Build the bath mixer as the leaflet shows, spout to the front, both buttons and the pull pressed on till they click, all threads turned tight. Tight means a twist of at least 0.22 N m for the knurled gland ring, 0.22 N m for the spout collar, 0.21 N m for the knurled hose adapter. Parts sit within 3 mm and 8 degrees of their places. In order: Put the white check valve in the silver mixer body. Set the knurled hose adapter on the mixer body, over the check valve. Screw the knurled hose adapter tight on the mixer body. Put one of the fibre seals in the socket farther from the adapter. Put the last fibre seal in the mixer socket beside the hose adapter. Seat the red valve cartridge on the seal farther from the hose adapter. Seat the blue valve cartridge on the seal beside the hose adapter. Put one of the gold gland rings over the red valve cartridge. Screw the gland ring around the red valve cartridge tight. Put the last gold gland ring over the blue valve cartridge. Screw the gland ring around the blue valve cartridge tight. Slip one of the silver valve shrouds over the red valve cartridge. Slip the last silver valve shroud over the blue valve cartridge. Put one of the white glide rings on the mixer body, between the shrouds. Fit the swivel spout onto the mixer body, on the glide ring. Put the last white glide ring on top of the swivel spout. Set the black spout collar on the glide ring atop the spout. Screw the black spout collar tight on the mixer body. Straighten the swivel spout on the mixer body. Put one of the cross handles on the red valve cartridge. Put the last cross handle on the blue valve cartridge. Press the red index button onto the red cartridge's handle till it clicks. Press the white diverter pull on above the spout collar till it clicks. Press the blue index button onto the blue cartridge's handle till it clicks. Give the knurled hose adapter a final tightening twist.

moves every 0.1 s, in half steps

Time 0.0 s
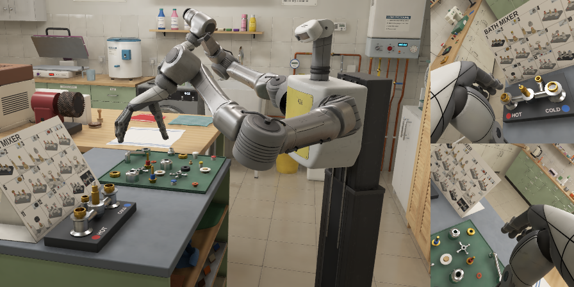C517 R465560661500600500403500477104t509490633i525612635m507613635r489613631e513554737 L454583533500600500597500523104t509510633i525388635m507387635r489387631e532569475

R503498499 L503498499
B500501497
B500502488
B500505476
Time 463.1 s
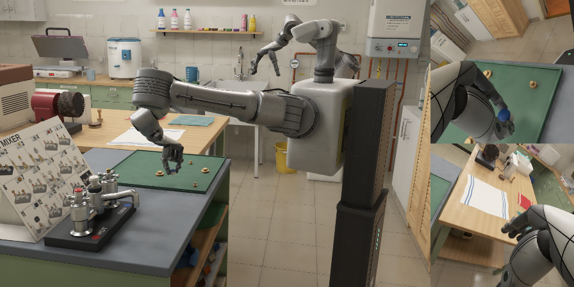C517 R558561730500600499414501551104t509490633i525612635m507613635r489613631e652554736 L465637613500600500426500432008t516467634i517434635m507452568r489454561e464548524

L454456430500446500500t500491498e539462416
L444460415500434500500t500491498e549468403
L442460414500432500500t500491498e556470408
L442460414500432500500t500491498e558474416
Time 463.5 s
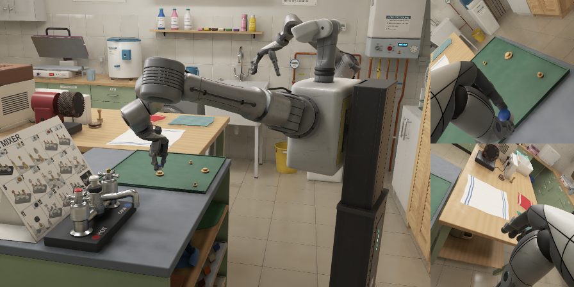C517 R558561730500600499414500551104t509490633i525612635m507613635r489613631e652554736 L453628597500600500463500407008t516467634i517434635m507452568r489453560e475540504

L444460415500434500500t500491498e560476424
L443460416499434502500t500491498
L443460416499434502500t500491498
L443460416499434502500t500491497
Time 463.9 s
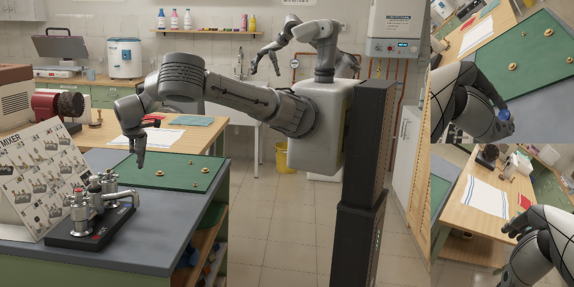C517 R558561730500600499414500551104t509490633i525612635m507613635r489613631e652554736 L440619579500600500512500401008t516467634i517434635m507452568r489453560e488536488

L444460415499432502500t500491497
L443460416499432502500t500491498
L445462417499434502500t500491498
L448466424499440502500t500491498
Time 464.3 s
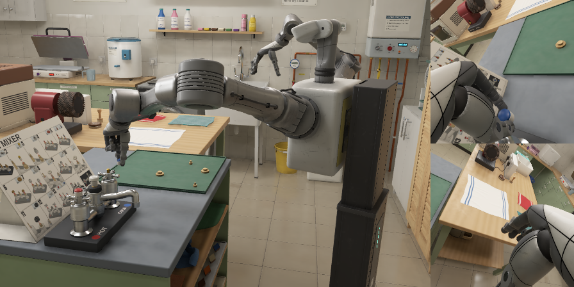C517 R558561730500600499414500551104t509490633i525612635m507613635r489613631e652554736 L428611561500600500559500419008t516467634i517434635m507452568r489453560e499539477

L456476438499450502500t500491498
L475494464499470502500t500491498
L492510486t500491498
L501516498497498501500t500491497
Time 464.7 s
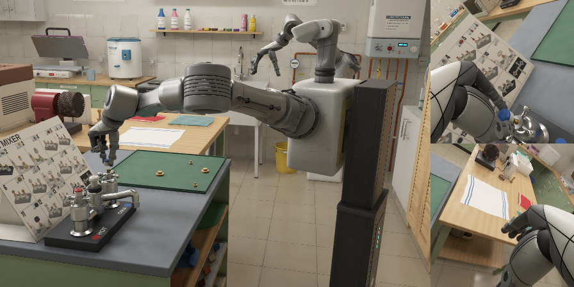C517 R558561730500600499414500551104t509490633i525612635m507613635r489613631e652554736 L422610553500600501576500435008t516467634i517434635m507452568r489453560e502540474

L502514501t500491497
Lt500491498
Lt499491498
Lt499491498
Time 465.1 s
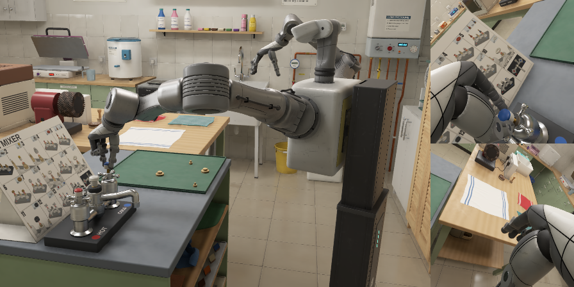C517 R558561730500600499414500551104t509490633i525612635m507613635r489613631e652554736 L422612553500600500577500436008t516467634i517434635m507452568r489453560e501540474

Lt499491498
Lt499491498
Lt499491498
Lt499491497
L503498499t499491497
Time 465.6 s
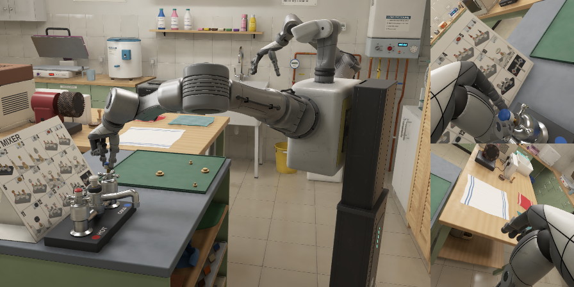C517 R558561730500600499414500551104t509490633i525612635m507613635r489613631e652554736 L422612553500600500577500436008t516467634i517434635m507452568r489453560e501540474

Lt499491497
Lt499491498
Lt499491498
Lt499491498
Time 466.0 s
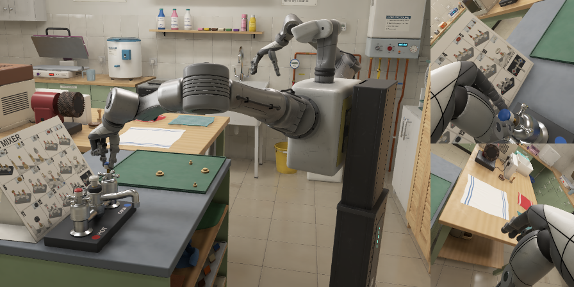C517 R558561730500600499414500551104t509490633i525612635m507613635r489613631e652554736 L422612553500600500576500436008t516467634i517434635m507452568r489453560e501540474

L502500501501500503500t499491498
L503502502505500508500t499491498
L504506500505500508500t499491498
L505508499t499491497
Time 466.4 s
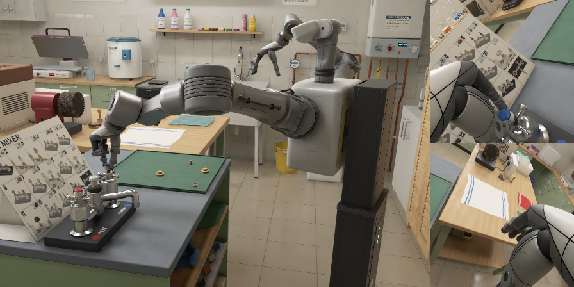C517 R558561730500600499414500551104t509490633i525612635m507613635r489613631e652554736 L422612554496600502576504436008t516467634i517434635m507452568r489453560e502541473

L503506499502500501500t499491497
Lt499491498
Lt499491498
Lt499491498i502509497
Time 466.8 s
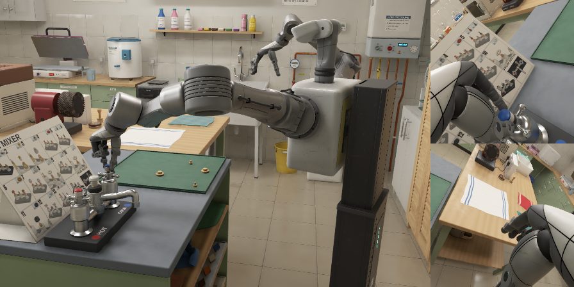C517 R558561730500600499414500551104t509490633i525612635m507613635r489613631e652554736 L422613554496600503576505436008t516467634i517434635m507452568r489453560e502541473

Lt499490497
L503502499t499484495i502515494m500500501r500500501
L503506499t501476491i504523490
L503510499t501475491
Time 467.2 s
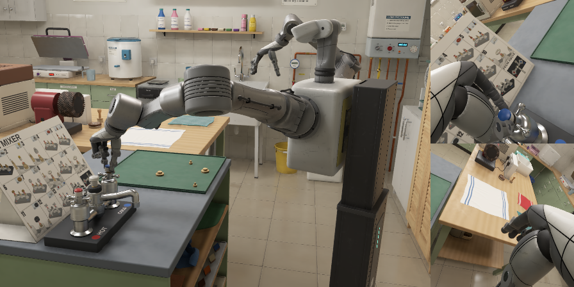C517 R558561730500600499414500551104t509490633i525612635m507613635r489613631e652554736 L422614553496600502576505436006t516466634i520436635m507452569r489453561e502541473

L503512499t501475491m500500499r500500499
L502514501t501476492
L503518502t501476492
L503514502t502476492
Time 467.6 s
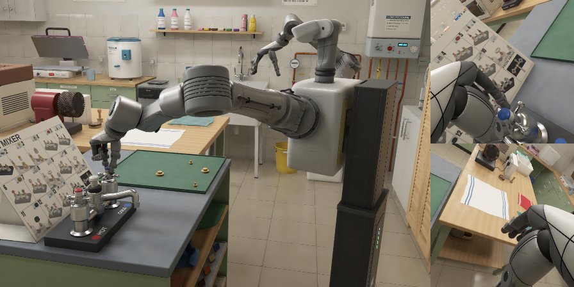C517 R558561730500600499414500551104t509490633i525612635m507613635r489613631e652554736 L422616553495600503576505436006t516466634i522436635m507452568r489453560e501541474

L503514502t502476491
Lt502476491
Lt503476491
Lt503476491
L504506500t503476491
L504498500
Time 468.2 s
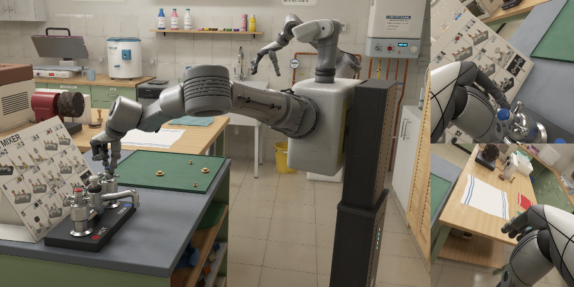C517 R558561730500600499414500551104t509490633i525612635m507613635r489613631e652554736 L422616553496600503576505436006t516466633i522436634m507452568r489453560e501541474

L504494500t504475491
hold
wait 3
L503496502t503487497i499513496
Lt500501500i500501500
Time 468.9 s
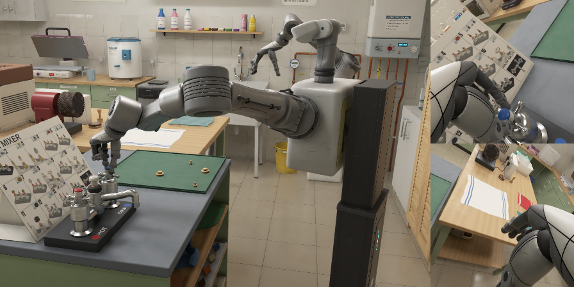C517 R558561730500600499414500551104t509490633i525612635m507613635r489613631e652554736 L422616553496600503576505436007t516467634i522436635m507452568r489453560e502541473

Li500499500
hold
Lt500500499i500500499
Li500499500
Lt499505500i501495500m500500501r500500501
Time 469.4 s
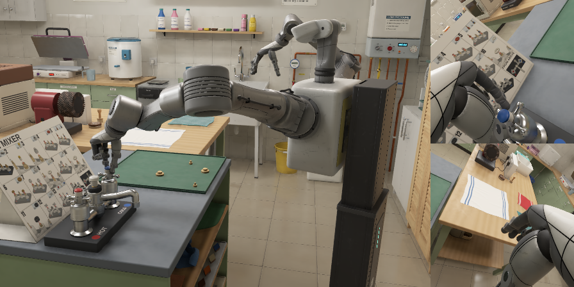C517 R558561730500600499414500551104t509490633i525612635m507613635r489613631e652554736 L422615554496600503576505436010t515469633i522433635m507452568r489453560e502541474

Li498493500m500501506r500502505
Li496494501m500502508r500503507
Lm500501508r500503507
Li497499500m500500506r500501506
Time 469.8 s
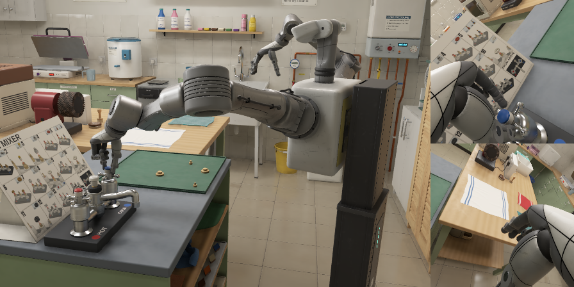C517 R558561730500600499414500551104t509490633i525612635m507613635r489613631e652554736 L422615554496600503576505436017t515473634i519426636m507453577r489457568e502541474

Li497500500
Lm500500502
Lm500500501r500500501
hold
Lt500498501i500505500m500500501
Lt500496501i500507500
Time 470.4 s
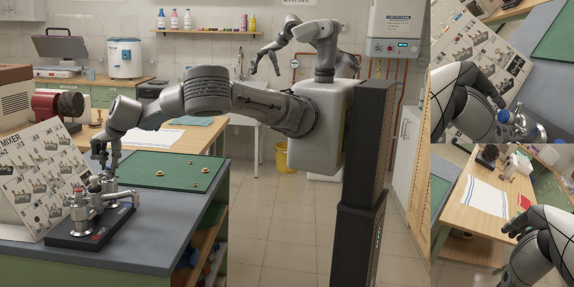C517 R558561730500600499414500551104t509490633i525612635m507613635r489613631e652554736 L422615554496600503576505436017t515473634i516426636m507453579r489457571e502541474

Lt501496500i501507499
Lt501494500i501507500
Lt501495500i501506500
Lt501496500i499500500
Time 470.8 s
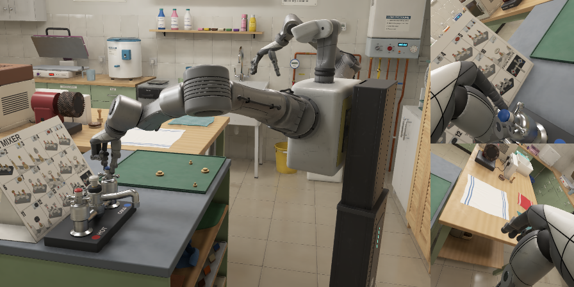C517 R558561730500600499414500551104t509490633i525612635m507613635r489613631e652554736 L422615554496600503576505436008t515468635i517434636m507453580r489457571e502541474

Lt500494498i500507497m500500499
Lt501488496i502513495m500500497r500500497
Lt501483494i503518493m500500496
Lt501484495r500500497
Lt501483495i503517494m500500497r500500497
Lt501484495m500500497r500500497
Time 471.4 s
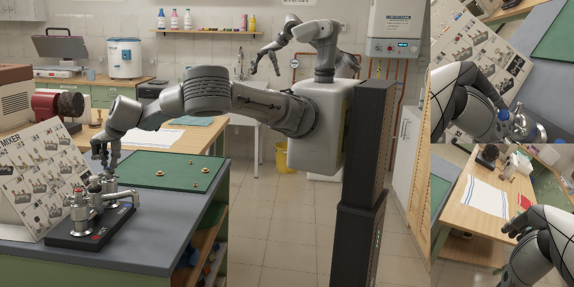C517 R558561730500600499414500551104t509490633i525612635m507613635r489613631e652554736 L422616554496600503576505436006t516467634i517436635m507453575r489457567e502541474

Lt501483495m500500497r500500497
Lt501483495m500500497r500499497
Lt501484495m500500497r500499497
L503496499t501484495m500500497r500499497
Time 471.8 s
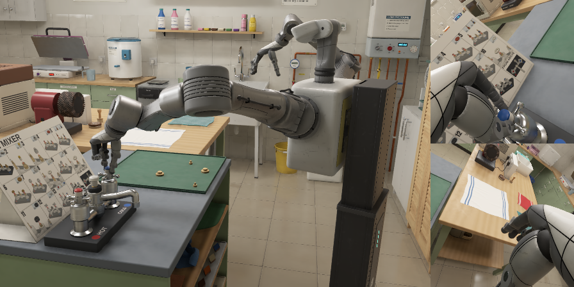C517 R558561730500600499414500551104t509490633i525612635m507613635r489613631e652554736 L422616554496600503576505436006t516467634i517436635m507453571r489456563e502541474

L503494499t501484495m500500497
Lt501484495m500499497r500499498
L503494499t501484495
Lt501484495r499498499
Lt501484495
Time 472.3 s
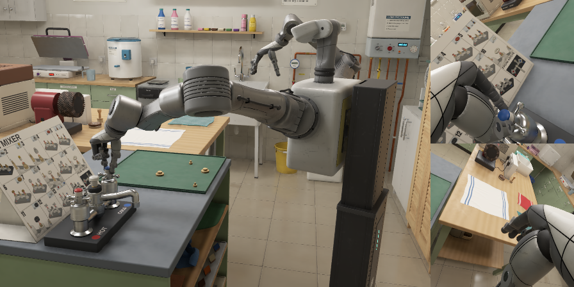C517 R558561730500600499414500551104t509490633i525612635m507613635r489613631e652554736 L422615554496600503576505436007t516467634i517436635m507452568r489453560e502541473

Lt501484495
Lt500492498i501509497
Lt500501500i500501500r501501500
L503494499i500499500
hold
Lt500500499i500499500
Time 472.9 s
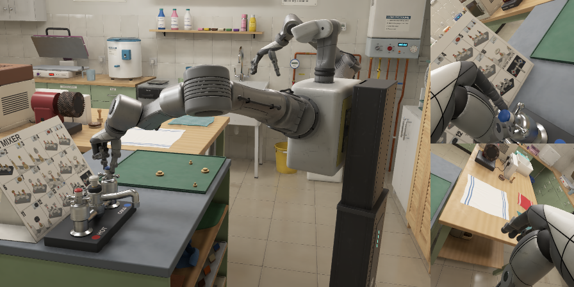C517 R558561730500600499414500551104t509490633i525612635m507613635r489613631e652554736 L422615554496600503576505436010t515469634i517433636m507452568r489454560e502541473

Lt500501500
Lt499504500i499496500m500500501r500500501
Lt499506500i499492499m500502504r500502505
Lt499504500m499501507r500503507
Lt500501500i500496500m499500505r500502507
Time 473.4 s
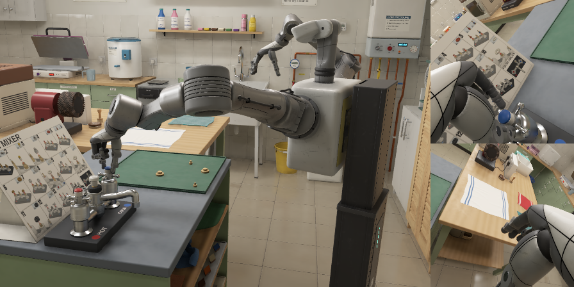C517 R558561730500600499414500551104t509490633i525612635m507613635r489613631e652554736 L422615554496600503576505436019t515474634i516426635m507453574r490457566e502541473

Lt500499500m500500503r500500506
Li500501500m500500502
Lm500500502
Lm500500502r500500501
Lm500500502
Lm500500502
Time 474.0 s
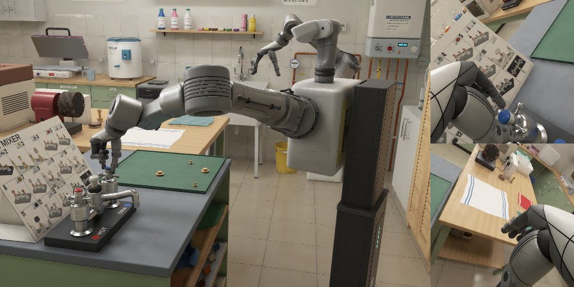C517 R558561730500600499414500551104t509490633i525612635m507613635r489613631e652554736 L422615554496600503576505436017t515473634i516426635m507454577r490456571e502541473

Lm500500502
L501490498m500500502
L501478498m500499502
L503472499
L503472499
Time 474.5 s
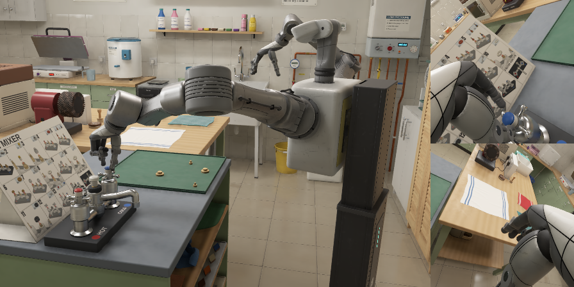C517 R558561730500600499414500551104t509490633i525612635m507613635r489613631e652554736 L422611554496600503576505436018t515473634i516426635m507453580r490456571e503541473

L503478499
L503488499
hold
hold
hold
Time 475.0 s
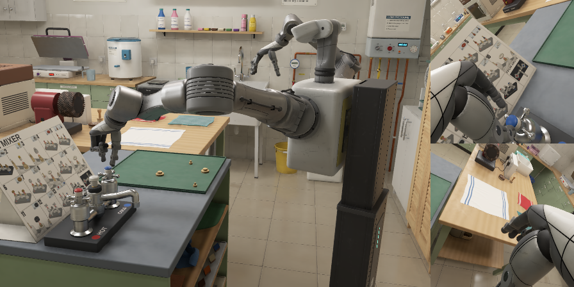C517 R558561730500600499414500551104t509490633i525612635m507613635r489613631e652554736 L422609554496600503576505436018t515473634i516426635m507453580r490456571e503541473

Lt499504501i500495502m499500505
Lt497515502i502485502m499499520
Lt496527501i505473501m498477544
Lt495529498i505471498m497442547
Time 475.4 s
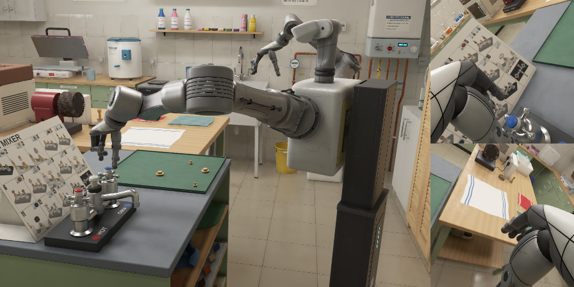C517 R558561730500600499414500551104t509490633i525612635m507613635r489613631e652554736 L422609554496600503576505436055t511494636i520403637m505442616r490456571e503541473

Lt497522497i506480498m501445531
Li505490498m502459509
Lm502483500
hold
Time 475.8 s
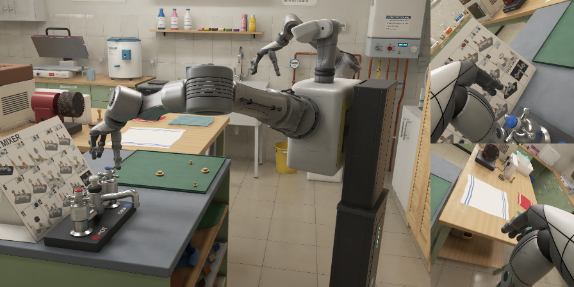C517 R558561730500600499414500551104t509490633i525612635m507613635r489613631e652554736 L422609554496600503576505436104t509510633i525388635m506389635r490456571e503541473

L501494498
L499478497
L493468496t501496501i500503501m501503501
L473498486499496497500t501493501i500507501m501506501
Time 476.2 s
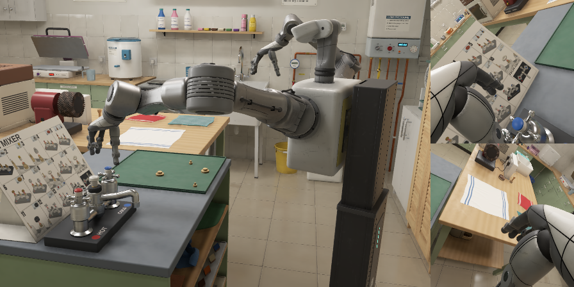C517 R558561730500600499414500551104t509490633i525612635m507613635r489613631e652554736 L421605553496600503577505436102t509508634i525390636m507389635r490456571e503541473

L453542477498492496500t501491500i500509500m500509500
L441566469498492496500t502490500i500510500m500510500e459492533
L442570468498492496500t502490500i500509500m500511500
L454556475498492499500t502490500i500510500m500511500
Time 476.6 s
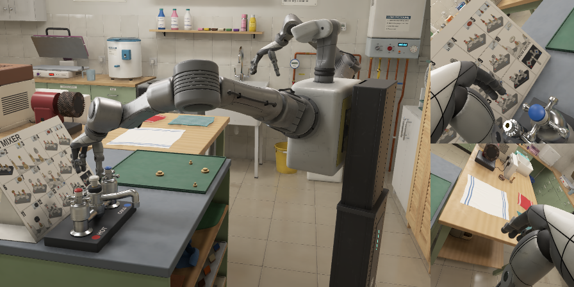C517 R557561730500600499414500551104t509490633i525612635m507613635r489613631e652554736 L409619547500600501580500441076t511495634i525403636m507402636r490456571e496539479

L470544480498494499500t502490500i500510500m500511500
L486522489t502489500i500509500m500510500
Lt502489500i500509500m500510500
Lt502490500i500510499m500511499
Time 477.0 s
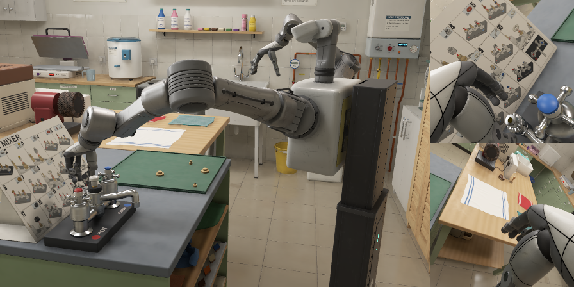C517 R558561730500600499414500551104t509490633i525612635m507613635r489613631e652554736 L406623545500600500582500442050t513481634i525416636m507416636r490456571e492540481

Lt501492500i500505499m500506499
Lt500498500i500505500m500505500
Lt500498500i500504500
Li500501500m500501500
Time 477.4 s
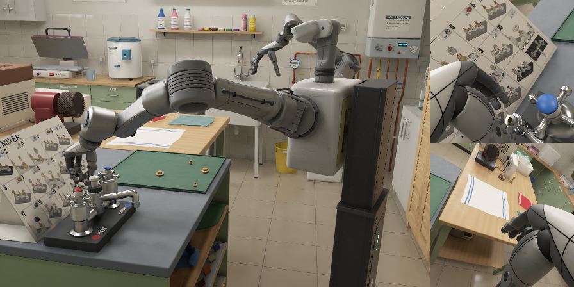C517 R558561730500600499414500551104t509490633i525612635m507613635r489613631e652554736 L406623545500600500582500442039t514477634i525422635m507422635r490456571e492540481

L501504498t500500501i500501500m500501500
L503520499t500497500i500502500m500502500
L503532499t501488497i500507499m500507498r500500498
L502534501t500499500i500501500m500501500r500500501
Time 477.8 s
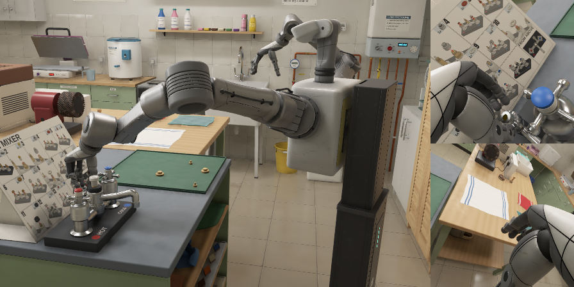C517 R558561730500600499414500551104t509490633i525612635m507613635r489613631e652554736 L406628545500600500582500442027t515470633i525427635m507427634r490456570e491541482

L501532498i500498500m500498500r500500501
L503524499t499506501m500496501
L503516499
hold
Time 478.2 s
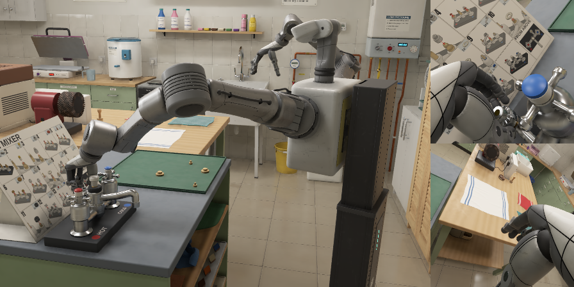C517 R558561730500600499414500551104t509490633i525612635m507613635r489613631e652554736 L406633545500600500582500442036t514475634i525423635m507423635r489456572e490543483

hold
Lt500499500
Lt501496500i500503500m500504500
Lt501495500i500504500
Lm500505500
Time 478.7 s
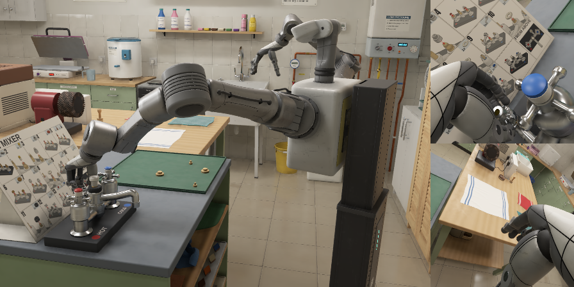C517 R558561730500600499414500551104t509490633i525612635m507613635r489613631e652554736 L405633545500600500582500442030t515472634i525426635m507426635r489456572e489543483

Lt500501500i500504500m500505500
Li500504500m500505500
Li500504500m500499500
Li500504500
Li500504500
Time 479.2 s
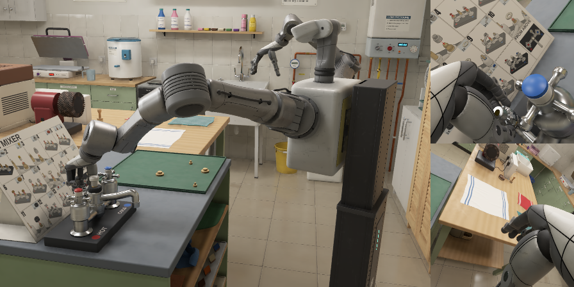C517 R558561730500600499414500551104t509490633i525612635m507613635r489613631e652554736 L405633545500600500582500442028t515474634i525431635m507428635r489456572e489543483

Lt500497500i500501500m500502500
Lt501485497i499505498m500508498r500500498
Lt502481495i499508497m499510496r500500497
Lt502480494i499509497m499510496r500500497
